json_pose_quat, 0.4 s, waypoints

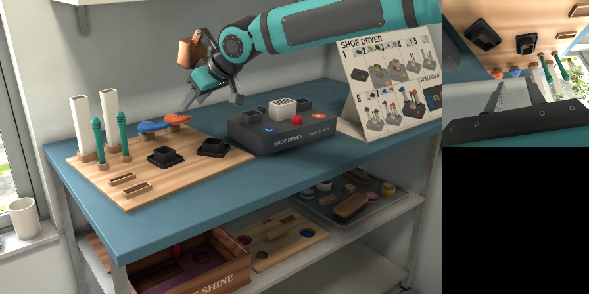R 716 163 171, 69 12 -71, -18 98 -1, 43. Camera -53 698 471, 71 -57 -41, -64 -77 -3
{"arm": {"position": [0.716, 0.163, 0.171], "rotation": [0.379, -0.085, 0.921, 0.029], "gripper": 0.043}}

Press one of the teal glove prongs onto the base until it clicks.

{"arm": {"position": [0.792, 0.339, 0.171], "rotation": [0.374, -0.197, 0.903, 0.078]}}
